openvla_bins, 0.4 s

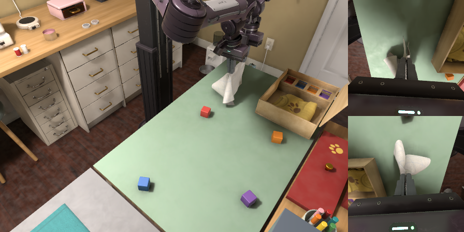R 234 -190 1018, 14 64 75, -77 -40 49, 2. L 299 -248 1075, -3 79 61, 77 40 -49, 3. Base. Camera 759, -1 -70 -72

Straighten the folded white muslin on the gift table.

130 124 124 127 129 127 3 129 124 123 126 129 127 7 128 128 128
